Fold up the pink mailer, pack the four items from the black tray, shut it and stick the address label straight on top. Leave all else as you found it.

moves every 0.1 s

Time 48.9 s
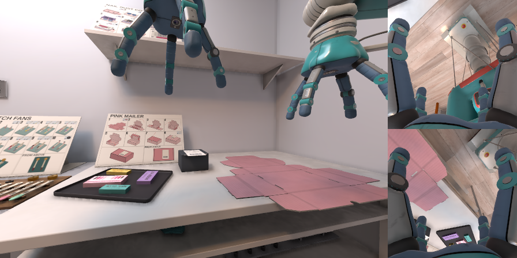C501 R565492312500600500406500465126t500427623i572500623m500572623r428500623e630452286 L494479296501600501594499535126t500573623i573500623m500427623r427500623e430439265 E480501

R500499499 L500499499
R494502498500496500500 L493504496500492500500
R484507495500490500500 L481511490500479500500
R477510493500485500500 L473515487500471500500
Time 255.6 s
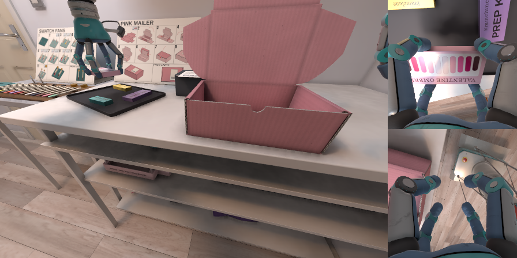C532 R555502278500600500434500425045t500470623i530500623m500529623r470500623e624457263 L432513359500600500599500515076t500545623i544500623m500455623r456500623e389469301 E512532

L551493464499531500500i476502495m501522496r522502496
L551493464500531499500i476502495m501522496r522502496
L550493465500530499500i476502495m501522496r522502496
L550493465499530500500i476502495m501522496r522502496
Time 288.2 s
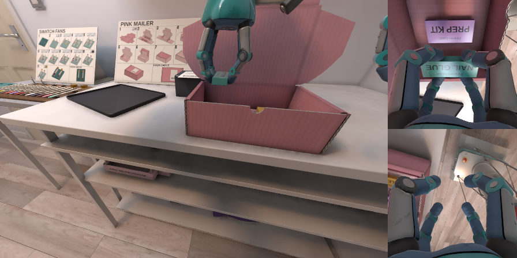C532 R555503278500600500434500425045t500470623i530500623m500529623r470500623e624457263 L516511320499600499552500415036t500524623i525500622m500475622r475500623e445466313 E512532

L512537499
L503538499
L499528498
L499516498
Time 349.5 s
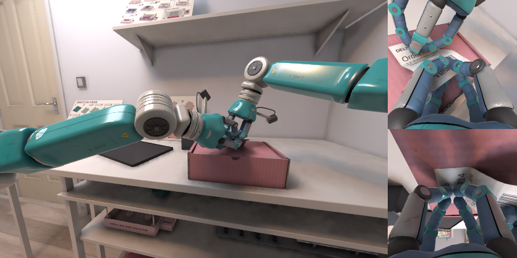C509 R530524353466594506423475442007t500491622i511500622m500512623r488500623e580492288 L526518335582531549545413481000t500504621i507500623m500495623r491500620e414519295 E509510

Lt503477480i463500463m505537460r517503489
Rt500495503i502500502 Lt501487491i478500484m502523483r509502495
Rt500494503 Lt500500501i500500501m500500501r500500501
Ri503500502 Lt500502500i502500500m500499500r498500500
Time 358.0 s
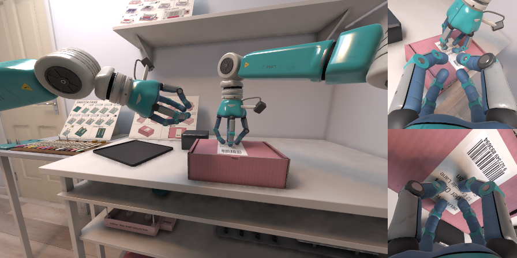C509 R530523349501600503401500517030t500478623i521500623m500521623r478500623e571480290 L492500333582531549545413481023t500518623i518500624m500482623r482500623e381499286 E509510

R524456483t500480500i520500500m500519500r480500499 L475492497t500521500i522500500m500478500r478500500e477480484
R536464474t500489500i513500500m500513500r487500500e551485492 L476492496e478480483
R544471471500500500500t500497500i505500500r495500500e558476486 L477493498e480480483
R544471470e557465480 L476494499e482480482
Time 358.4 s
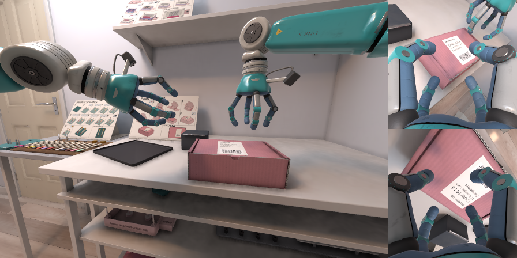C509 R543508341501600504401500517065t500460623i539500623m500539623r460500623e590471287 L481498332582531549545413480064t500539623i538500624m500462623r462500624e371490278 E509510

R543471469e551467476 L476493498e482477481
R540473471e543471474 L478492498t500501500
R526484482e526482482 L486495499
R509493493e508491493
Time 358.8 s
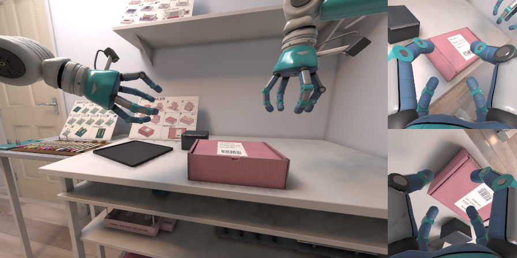C509 R559498330500600504401500517066t500460623i540500623m500539623r460500623e608460278 L473496331582531549545413480066t500540623i540500624m500460623r460500623e365482271 E509510

hold
L500499500500499500500
hold
hold
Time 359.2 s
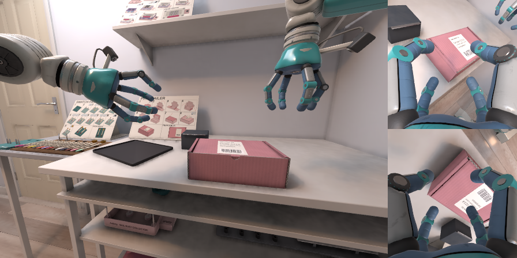C509 R559497330500600503401500517066t500460623i540500623m500539623r460500623e608459278 L473495331581531549545413480066t500540623i540500624m500460623r460500623e365482271 E509510

L500499499
hold
hold
hold
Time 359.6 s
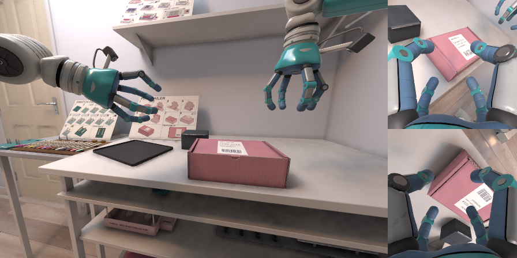C509 R559498330500600503401500517066t500460623i540500623m500539623r460500623e608459278 L473495331581531549545413481066t500540623i540500624m500460623r460500623e365482271 E509510

hold
hold
hold
hold
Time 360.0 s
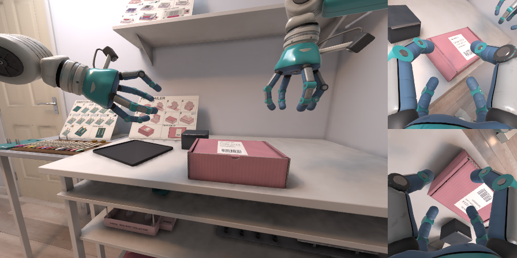C509 R559498330500600503401500517066t500460623i540500623m500539623r460500623e608459278 L473495331581531549545413481066t500540623i540500624m500460623r460500623e365482271 E509510

done
